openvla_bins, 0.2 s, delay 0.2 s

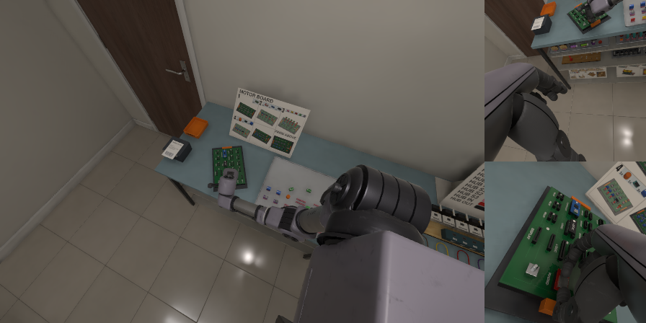R -82 110 984, -5 51 86, 6 -86 51, 5, tips 15 31 109, 22 58 109, 5 45 63, -12 43 55, -28 40 51. L -290 487 373, 18 63 75, 14 74 -66, 96, tips 15 12 123, 26 -105 124, 5 -106 125, -16 -106 122, -40 -102 103. Base. Head -64 60. Camera 935, 0 -50 -87

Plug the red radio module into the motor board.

128 127 127 128 128 128 0 128 128 128 128 128 128 128 128 128 128 128 128 128 128 128 128 128 128 128 128 128 255 128 128 128 128 128 128 128 128 128 128 128 128 128 128 128 128 128 128 128 128
